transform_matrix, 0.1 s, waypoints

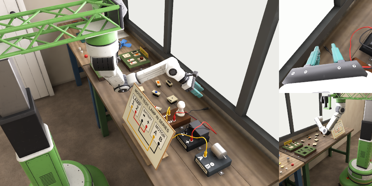R 836 -111 149, 60 -44 -67, -68 -73 -12, 40. Base. Camera 57 -937 1060, 33 70 -64, 89 -45 -3
matrix: 0.432 -0.677 0.596 0.836 -0.526 -0.726 -0.443 -0.111 0.733 -0.123 -0.669 0.149; gripper: 0.040
base: 0.000 0.000 0.000

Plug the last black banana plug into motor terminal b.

matrix: 0.457 -0.601 0.655 0.856 -0.390 -0.798 -0.460 -0.106 0.799 -0.045 -0.599 0.106
base: 0.000 0.001 0.000
